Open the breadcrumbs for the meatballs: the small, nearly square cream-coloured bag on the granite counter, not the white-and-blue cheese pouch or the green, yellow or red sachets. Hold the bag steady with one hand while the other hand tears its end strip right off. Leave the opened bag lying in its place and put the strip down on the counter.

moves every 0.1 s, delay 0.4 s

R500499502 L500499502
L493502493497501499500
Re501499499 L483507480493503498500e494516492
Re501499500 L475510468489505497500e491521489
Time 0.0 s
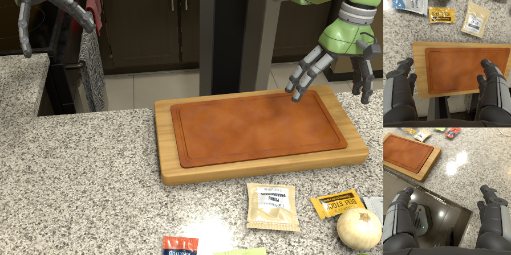C545 R426619440543575449419506442126t518426647i518574647m482574647r482426647e435618523 L568629405487597482402484486126t518574647i518426647m482426647r482574647e558604482

L470511462486506496500
L467508459485506495500
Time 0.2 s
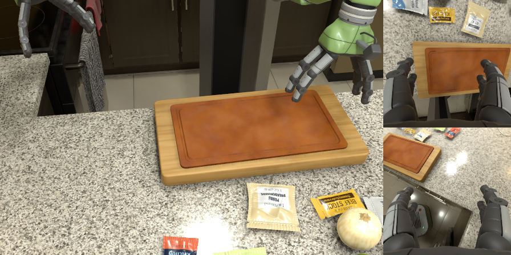C545 R426619440543575449419506442126t518426647i518574647m482574647r482426647e434618523 L568629404487597482402484486126t518574647i518426647m482426647r482574647e558604482

L466506458484506495500
L467507459484505495500
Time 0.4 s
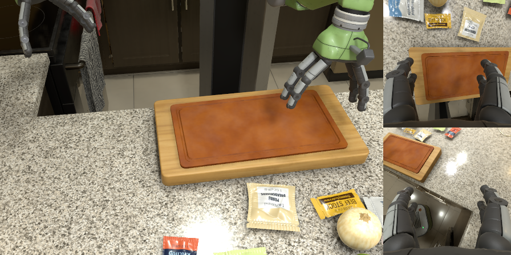C545 R426619440542575449419506442126t518426647i518574647m482574647r482426647e435618523 L564631399488596477402485489126t518574647i518426647m482426647r482574647e557607480

R500499502 L468514460485505495500
L471518464487505495500
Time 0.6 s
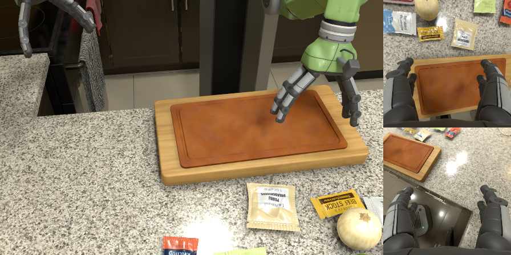C545 R426619440543575449419507442126t518426647i518574647m482574647r482426647e435618524 L558633390490594468401488495126t518574647i518426647m482426647r482574647e555611477

L475521469488504495500
L483516479491503496500
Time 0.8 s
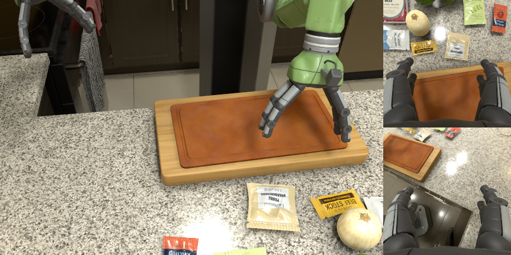C545 R426619440543575449419507442126t518426647i518574647m482574647r482426647e435618524 L551635381492591459400491500126t518574647i518426647m482426647r482574647e552614475

L492507492
hold
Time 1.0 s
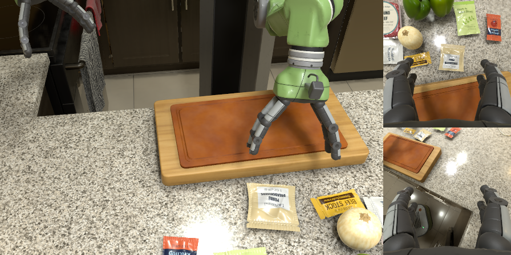C545 R426619440543575449419506442126t518426647i518574647m482574647r482426647e435618524 L545638373494587452400495504126t518574647i518426647m482426647r482574647e549617472

L500498502
L500499502499500500500t500499500i500501500m500501500r500499500
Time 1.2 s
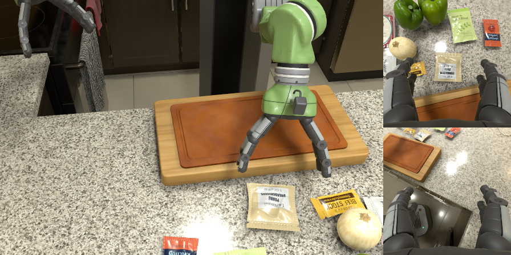C545 R426619440543575449419506442126t518426647i518574647m482574647r482426647e435618524 L541642366496584446400499507126t518574647i518426647m482426647r482574647e547620471

L500509499t500494500i500506500m500506500r500494500
L499524496t500489500i500511500m500511500r500489500
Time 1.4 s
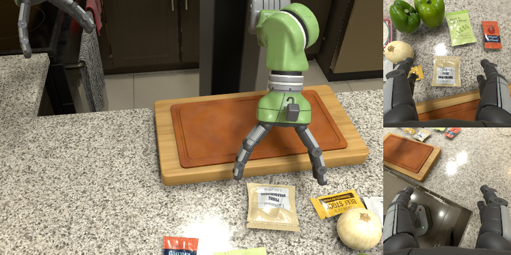C545 R426619440543575449419507442126t518426647i518574647m482574647r482426647e435618524 L540643365496583444400500508126t518574647i518426647m482426647r482574647e546621471

L499534495t500494502i500510503m500510503r500490503
L499534495t500501500i500500499m500500499r500500499
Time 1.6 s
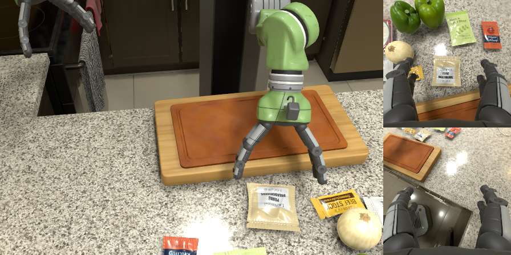C545 R426619440543575449419506442126t518426647i518574647m482574647r482426647e435618524 L540643365496583444400500508126t518574647i518426647m482426647r482574647e546621471

L500530496t500500499i500502499m500502499r500498499
L500525497499501500500t500499499i500501499m500501499r500499499
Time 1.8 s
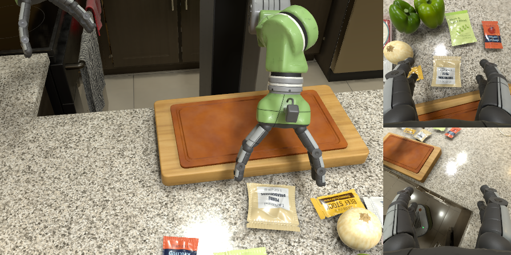C545 R426619440543575449419506442126t518426647i518574647m482574647r482426647e435618524 L540646364496582443400500508125t518570647i518430647m482430647r482570647e546622472

L500519498t500496499
L500514499t500494501i500509501m500509501r500491501
